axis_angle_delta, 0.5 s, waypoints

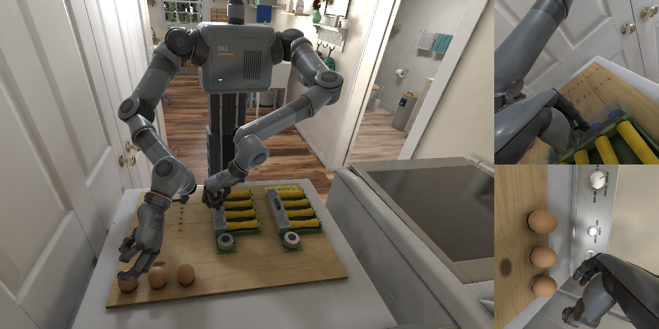R 685 -403 1036, 8 -77 -63, 98 18 -10, 53, tips 17 12 124, 27 82 125, 6 81 125, -13 40 67. L 490 -159 992, 2 -2 -100, 6 100 -2, 9, tips 16 -34 123, 25 -62 126, 6 -57 122, -14 -43 56. Base. Camera 1093 -257 1546, -80 25 -55, 27 96 5

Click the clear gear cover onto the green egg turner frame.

right position: 0.0 0.0 0.0; gripper: 5.2; thumb: 0.0 0.0 0.0; index: 0.0 0.0 0.0; middle: 0.0 0.1 0.0; ring: 0.0 0.0 0.0
left position: -0.1 0.0 -2.0; rotation: -0.49 0.86 0.14 0.1; gripper: 0.0; thumb: 0.5 -3.0 -1.3; index: -0.2 2.2 -0.9; middle: 0.0 1.0 -0.5; ring: 0.0 0.0 0.0
base: 0.0 0.0 0.0
